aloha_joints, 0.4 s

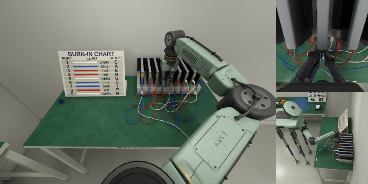R joints 60 102 -81 84 102 -100 25, 763 -165 940, 0 0 -100, 1 -100 0, 11. Torso joints 618. Base. Head 0 43. Camera 239 0 1352, 73 0 -69, 0 -100 0
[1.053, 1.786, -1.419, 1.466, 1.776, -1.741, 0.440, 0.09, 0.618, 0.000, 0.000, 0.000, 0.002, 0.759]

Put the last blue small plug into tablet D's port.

[1.018, 1.784, -1.428, 1.415, 1.754, -1.739, 0.420, 0.00, 0.618, 0.000, 0.000, 0.000, 0.002, 0.759]
